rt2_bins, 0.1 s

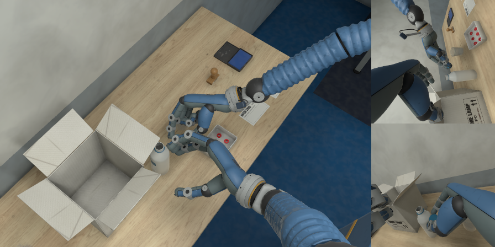R 741 -83 182, 0 76 -65, 100 -2 -1, 13, tips 28 48 198, 29 101 200, 11 72 101, -18 69 90. L 635 47 299, 70 52 -50, -64 76 -11, 100, tips 27 -12 198, 37 -138 200, 7 -138 200, -22 -139 194. Camera 417 380 1329, 26 -40 -88, -80 -60 4

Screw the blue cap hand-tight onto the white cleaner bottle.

0 131 128 131 128 128 137 254 128 128 128 128 128 128 128 128 128 128 128 128 128 124 123 135 124 123 89 128 128 128 128 128 128 128 128 128 128 128 128
